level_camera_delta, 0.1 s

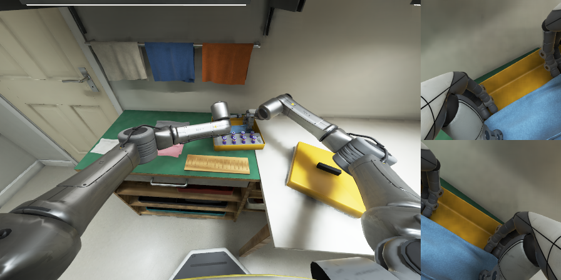R 215 541 645, -11 99 6, -6 -7 100, 28, tips 15 30 134, 25 73 135, 6 76 135, -11 73 131. L 69 540 634, 10 99 8, 9 7 -99, 27, tips 15 -31 134, 25 -74 135, 6 -74 135, -12 -73 131. Base. Head -4 45. Camera 564, 0 72 70, 100 0 0

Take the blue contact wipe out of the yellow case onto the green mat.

R501501497501500500495t500502500i500496500m500496500r500496500 L500501496500500500495t500498500i500504500m500505500r500504500
